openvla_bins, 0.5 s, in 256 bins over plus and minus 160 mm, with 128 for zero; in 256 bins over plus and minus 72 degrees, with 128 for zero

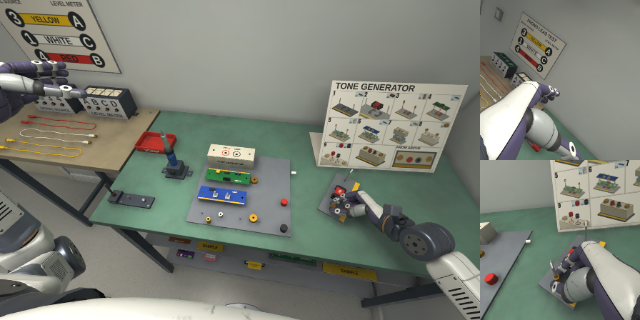R 293 144 624, -67 28 69, 32 -73 61, 1, tips 16 35 124, 16 58 125, 7 45 63, -10 43 56, -22 42 51. L -335 -156 392, 67 -29 68, 69 59 -42, 96, tips 15 12 123, 21 -106 124, 4 -106 125, -13 -107 122, -28 -104 102. Base. Camera 1446, 0 -65 -76

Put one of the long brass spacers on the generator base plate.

128 128 128 128 128 128 35 128 119 129 127 139 129 128 126 132 128 126 132 128 127 131 128 128 128 128 128 128 255 128 128 128 128 128 128 128 128 128 128 128 128 128 128 128 128 128 128
